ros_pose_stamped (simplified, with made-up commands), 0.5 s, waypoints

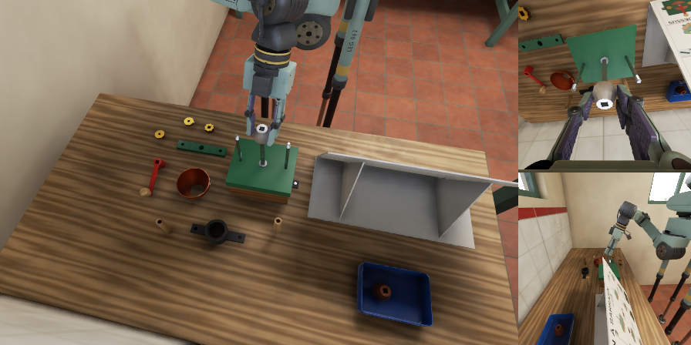R 582 -61 237, 36 -6 -93, 19 98 1, 39. Base. Camera 932 11 725, -45 -11 -89, -19 98 -2
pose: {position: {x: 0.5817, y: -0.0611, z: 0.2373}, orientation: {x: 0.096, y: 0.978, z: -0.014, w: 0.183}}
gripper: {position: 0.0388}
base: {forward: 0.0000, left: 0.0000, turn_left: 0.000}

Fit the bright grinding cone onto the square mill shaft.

pose: {position: {x: 0.5809, y: -0.0607, z: 0.1700}, orientation: {x: 0.096, y: 0.978, z: -0.014, w: 0.183}}
gripper: {position: 0.0331}
base: {forward: -0.0001, left: 0.0000, turn_left: 0.000}
